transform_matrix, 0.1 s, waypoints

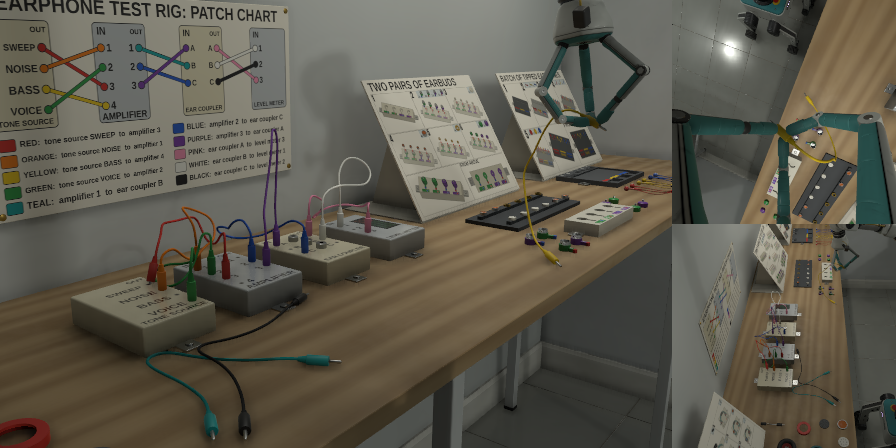R 414 -502 190, -19 2 -98, 97 -17 -19, 10, tips 0 -15 165, 9 5 166, -8 4 166. Base. Camera 66 516 318, 62 -75 -25, -77 -64 0
matrix: 0.172 0.967 -0.189 0.414 0.985 -0.171 0.024 -0.502 -0.009 -0.190 -0.982 0.190; gripper: 0.010; thumb: 0.000 -0.015 0.165; index: 0.009 0.005 0.166; middle: -0.008 0.004 0.166
base: 0.000 0.000 0.000

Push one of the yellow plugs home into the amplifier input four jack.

matrix: 0.146 0.970 -0.195 0.408 0.989 -0.146 0.017 -0.498 -0.012 -0.195 -0.981 0.224; gripper: 0.000; thumb: 0.000 -0.007 0.161; index: -0.002 -0.001 0.160; middle: 0.002 -0.002 0.160
